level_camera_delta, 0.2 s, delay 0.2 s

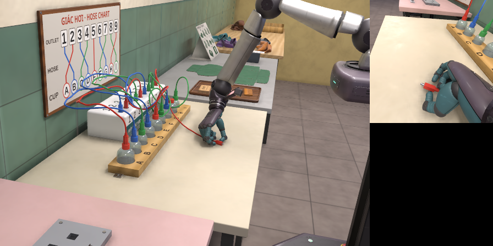R 158 568 1298, 31 89 -33, -72 0 -69, 14, tips 18 27 107, 17 68 108, 6 44 74, -10 40 67, -21 39 59. Base. Camera 566, 2 35 94, 100 -6 0

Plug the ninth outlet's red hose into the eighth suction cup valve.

R501507500500500500493t499505500i500495499m500500500r500500500l500500500 B500500500
